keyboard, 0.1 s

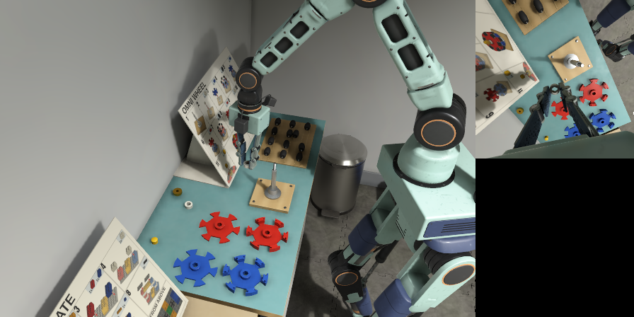R 31 850 998, -1 100 0, 85 1 -53, 23. Base. Camera 996, 0 65 76, 100 0 0

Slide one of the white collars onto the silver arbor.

> d18 r7 e2 x23
